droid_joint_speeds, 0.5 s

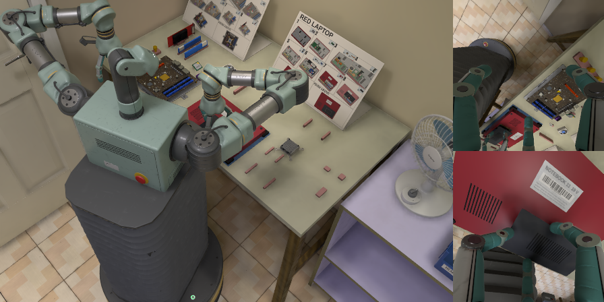R joints 93 28 -101 130 -124 98 2, 355 -88 856, 1 -1 -100, -34 -94 0, 73, tips 0 -36 146, 44 23 147, -44 22 147. L joints 122 68 -107 131 -110 113 76, 345 317 989, 0 0 -100, 61 79 0, 134, tips 0 75 146, 65 -37 147, -65 -37 146. Torso joints 301. Base. Camera -653 -589 2136, 56 25 -79, 42 -91 1

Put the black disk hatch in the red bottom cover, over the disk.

[-0.04, 0.00, -0.03, -0.02, -0.05, -0.02, 0.01, 0.59, 0.000, 0.000, 0.000, 0.000, 0.000, 0.000, 0.000, 0.000, 0.000, 0.00, 0.00, 0.00, 0.00, 0.00, 0.00, 0.00, 0.06, 0.000, 0.000, 0.000, 0.000, 0.000, 0.000, 0.000, 0.000, 0.000, 0.000, 0.000, 0.000, 0.000]
